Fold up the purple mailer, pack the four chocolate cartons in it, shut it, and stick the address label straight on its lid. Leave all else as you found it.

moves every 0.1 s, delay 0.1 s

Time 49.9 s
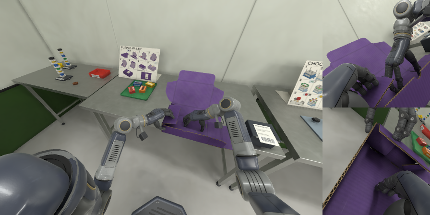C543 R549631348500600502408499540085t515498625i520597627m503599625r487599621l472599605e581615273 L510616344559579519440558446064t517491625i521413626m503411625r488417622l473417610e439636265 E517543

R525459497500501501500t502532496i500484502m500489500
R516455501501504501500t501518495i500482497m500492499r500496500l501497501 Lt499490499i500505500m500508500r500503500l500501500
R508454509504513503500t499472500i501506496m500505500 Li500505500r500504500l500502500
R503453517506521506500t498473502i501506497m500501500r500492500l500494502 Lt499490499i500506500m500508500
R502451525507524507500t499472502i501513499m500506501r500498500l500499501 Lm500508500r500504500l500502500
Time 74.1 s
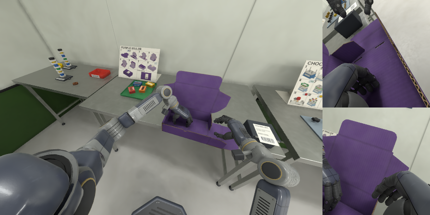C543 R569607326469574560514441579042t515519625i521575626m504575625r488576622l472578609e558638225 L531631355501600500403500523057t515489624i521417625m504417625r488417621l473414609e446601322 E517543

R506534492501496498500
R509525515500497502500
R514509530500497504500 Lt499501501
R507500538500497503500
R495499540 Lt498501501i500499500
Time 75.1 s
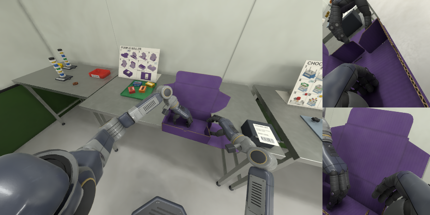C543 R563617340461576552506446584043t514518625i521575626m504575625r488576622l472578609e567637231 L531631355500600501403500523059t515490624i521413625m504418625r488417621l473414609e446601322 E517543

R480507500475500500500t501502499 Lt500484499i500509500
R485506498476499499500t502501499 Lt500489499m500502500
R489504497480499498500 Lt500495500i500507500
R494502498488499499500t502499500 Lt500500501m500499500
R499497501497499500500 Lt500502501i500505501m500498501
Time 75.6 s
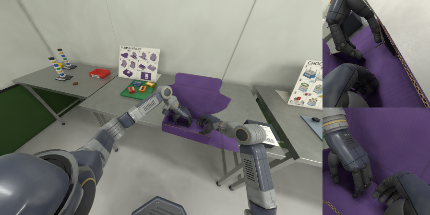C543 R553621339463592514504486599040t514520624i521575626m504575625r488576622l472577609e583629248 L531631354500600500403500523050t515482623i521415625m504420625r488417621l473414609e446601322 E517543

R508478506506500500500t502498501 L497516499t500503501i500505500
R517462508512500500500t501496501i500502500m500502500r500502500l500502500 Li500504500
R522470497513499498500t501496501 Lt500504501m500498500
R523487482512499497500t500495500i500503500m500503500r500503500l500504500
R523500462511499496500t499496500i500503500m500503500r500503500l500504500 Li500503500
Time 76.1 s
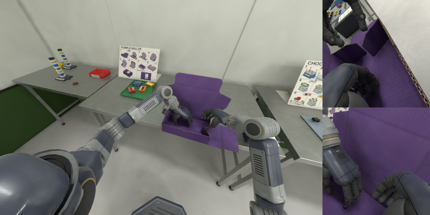C543 R559609340464590523502476597044t516517625i521576626m504576625r488577622l472579610e587626250 L531631354500600500403500523050t515483624i521415625m505420625r488417621l473414609e446601322 E517543

R524506447511499495500i500503500m500503500 Lt500505501m499498501
R521510445512498494500t499497500i500504500m500504500r500504500l500504500
R518513451513498493500
R514521462514499491500t500497500i500504500m500504500r500504500l501503500
R510530472514500490500
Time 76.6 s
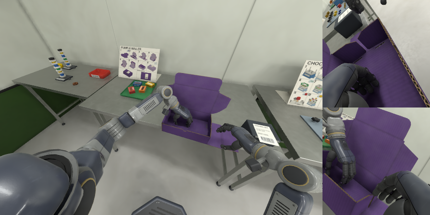C543 R571612315472585544496453588054t515512625i521581626m504581625r488582622l472585610e562638226 L531631355500600501403500523051t515483624i521416625m504420625r488417621l473414609e446601322 E517543

R507534478514501490500t500497500l500502500
R505536482513501490500m500501500e434482498
R504531487510501492500
R502517494505500495500
hold
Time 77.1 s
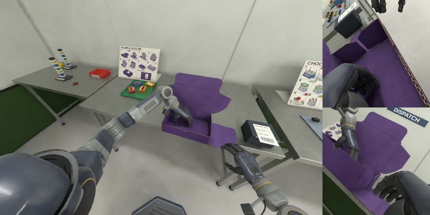C543 R576628304487575565488433574060t515509625i521584626m504584625r488584622l472587610e524632221 L532631354500600501403500523051t515483624i521415625m504420625r488417621l473414609e447601322 E517543

hold
hold
hold
hold
R500501503
hold
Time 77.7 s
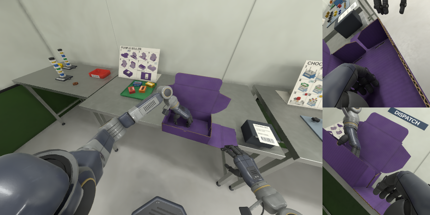C543 R576629303488574566487433573060t515509625i521584626m504584625r488584622l472587610e523631221 L532631354500600501403500523051t515483624i521415625m504420625r488417621l473414609e446601322 E517543

hold
hold
R500527501502500501500
R500553501504500501500
R499556502505501501500
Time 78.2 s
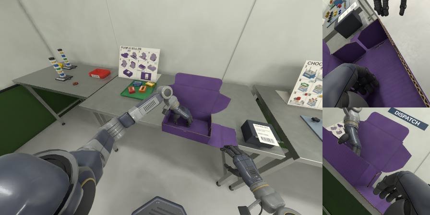C543 R576634304488573567487432572060t515509625i521584626m504584625r488584622l472587610e522631221 L532631354500600501403500523051t515483624i521415625m504420625r488417621l473414609e446601322 E517543

R500547506505501501500e498500505
R504534519504500501500e512506505
R508521531503500500500
R507503529
R504486520500500500500
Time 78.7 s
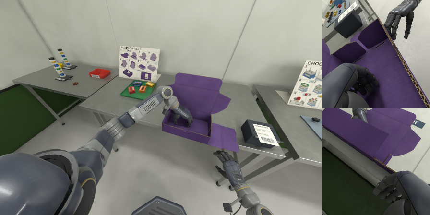C543 R578656312487567573489426566060t515509625i521584626m504584625r488584622l472587610e525632222 L532631354500600501403500523051t515483624i521415625m504420625r488417621l473414609e446601322 E517543

R501471511499501501500
R498463503497503504500i500501500r500501500
R492465495492506510500m500501500
R488470492489509515500
R486472501495504512500
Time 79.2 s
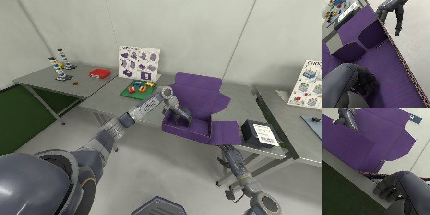C543 R577642316485570569497430571060t515509625i521584626m504584625r488585622l472587610e526633221 L531631354500600501403500523051t515483624i521416625m504420625r488417621l473414609e446601322 E517543

R484471512503496507500t500501500i500501499m500499500e507503501
R486473517510492506500m500499500
R488476517517492507500r500499500l500499500
R492482515521493510500i501502500
R496488512522494511500i501503500
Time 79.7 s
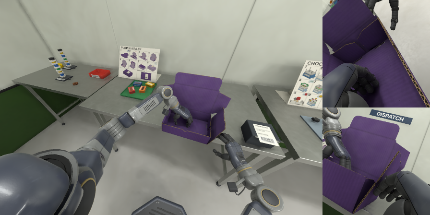C543 R569627321469560574506424564058t515510625i520582625m504584625r488585622l472587610e528634221 L531631354500600501403500523051t515483624i521416625m504420625r488417621l473414609e446601322 E517543

R498488512519492508500i501503501
R498485513515490502500i501504500m500501500
R496483514507487492500
R492482514500484484500t500499500i501504500r500501500l500501500
R491486513495484480500m500501500
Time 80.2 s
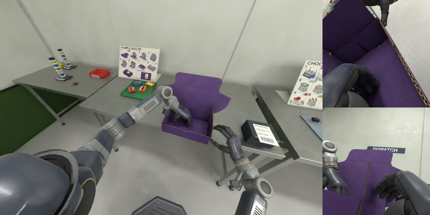C543 R567618328452534581502409540059t515510625i521584625m504584625r488584622l472586610e544638222 L531631354500600501403500523051t515484624i521416625m504420625r488417621l473414609e446601322 E517543

R490492512492486477500t500498500i502503500m500501500r500502500l501502500
R490494510491486477500m500501500e561491513
R491496509492487478500m500501500e558486515
R494498506494491483500t500499500
R495499504496495490500
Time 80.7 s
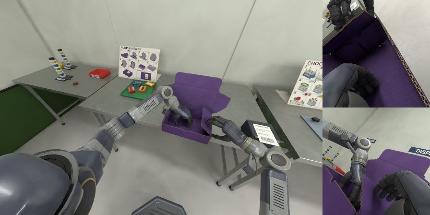C543 R563613333451563560456423545064t515508625i522588625m504585625r488586622l473589609e578634228 L531631354500600501403500523051t515484624i521416625m504420625r488417621l473414609e446601322 E517543

R497500502498498495500i500500501l500501500
Ri500499501
hold
Rl499500500
R499500502500499499500t500498500i500501500m500503500r500503500l500502499
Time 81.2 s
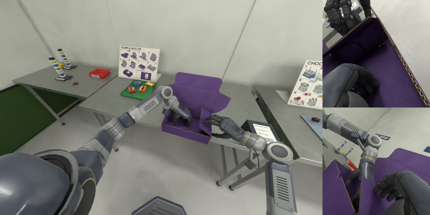C543 R562613333455570556446429546064t515508625i522588626m504586625r488586622l473589609e584632231 L531631354500600501403500523051t515484624i521416625m504420625r488417621l473414609e446601322 E517543

R497501507499493491500
R495503512497487482500t500496500i499503500m500504500r500504500l500505498
R494504514497485478500
R495507515497487477500t500499500m500501500r500501500l499504499
R497512515497493477500i500500499
